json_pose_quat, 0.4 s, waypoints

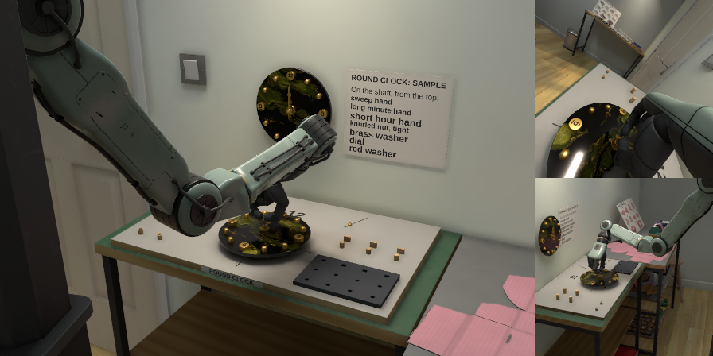R 596 -171 921, 2 3 -100, 43 90 3, 0, tips 22 42 129, 25 66 131, 8 54 75, -14 52 68. Base. Camera -572 -467 1517, 90 22 -38, 23 -97 -2
{"arm": {"position": [0.596, -0.171, 0.921], "rotation": [0.006, 0.221, 0.975, 0.016], "gripper": 0.000, "thumb": [0.022, 0.042, 0.129], "index": [0.025, 0.066, 0.131], "middle": [0.008, 0.054, 0.075], "ring": [-0.014, 0.052, 0.068]}, "base": [0.000, 0.000, 0.000]}

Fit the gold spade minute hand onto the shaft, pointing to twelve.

{"arm": {"position": [0.595, -0.171, 0.913], "thumb": [0.023, 0.047, 0.126], "index": [0.026, 0.062, 0.129], "middle": [0.008, 0.054, 0.076], "ring": [-0.014, 0.051, 0.068]}}
